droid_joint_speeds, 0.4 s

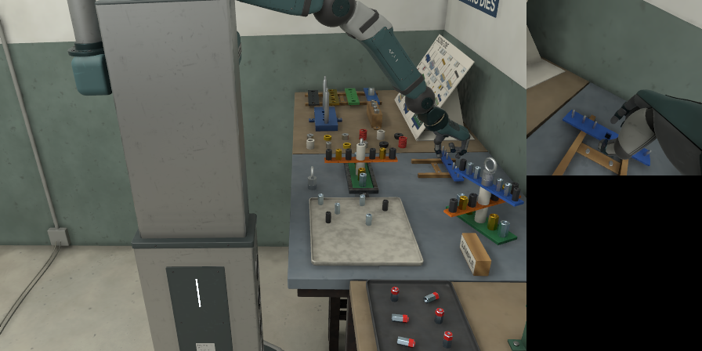R joints 73 95 47 -2 27, 293 -678 49, 30 -3 -95, -8 -100 0, 22, tips 15 21 124, 15 72 126, 6 44 74. Torso joints 932. Base. Camera -1009 -222 662, 89 6 -46, 5 -100 -4

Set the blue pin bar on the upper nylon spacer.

[0.01, 0.04, -0.06, 0.03, -0.01, 0.78, 0.000, 0.000, 0.000, 0.000, 0.000, 0.000, 0.000, 0.000, 0.000, 0.000, 0.000, 0.000, 0.000]
